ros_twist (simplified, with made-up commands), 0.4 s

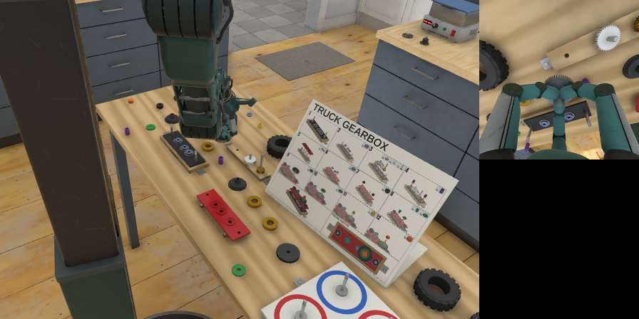R 291 440 62, 0 0 -100, -64 -77 0, 3, tips 0 -10 135, 9 5 136, -8 5 136. Base. Camera -57 -584 836, 29 72 -63, 94 -33 5

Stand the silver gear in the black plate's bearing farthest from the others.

twist: {linear: {x: -0.209, y: 0.103, z: -0.003}, angular: {x: 0.00, y: 0.01, z: 0.31}}
gripper: {position: 0.000}
thumb: {thumb_x: 0.000, thumb_y: 0.000, thumb_z: 0.000}
index: {index_x: 0.000, index_y: 0.000, index_z: 0.000}
middle: {middle_x: 0.000, middle_y: 0.000, middle_z: 0.000}
cmd_vel: {linear: {x: 0.000, y: 0.000}, angular: {z: 0.000}}
